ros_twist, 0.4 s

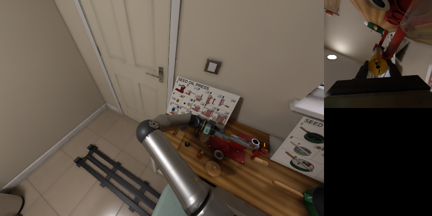R 470 33 971, -1 -100 0, 86 -1 -50, 51. Base. Head 29 49. Camera 0 188 1588, 57 32 -75, 49 -87 0

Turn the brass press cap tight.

twist: {linear: {x: -0.002, y: 0.000, z: 0.000}, angular: {x: 0.00, y: 0.00, z: 0.00}}
gripper: {position: 0.064}
cmd_vel: {linear: {x: 0.000, y: 0.000}, angular: {z: 0.000}}
head: {pan: 0.00, tilt: 0.00}
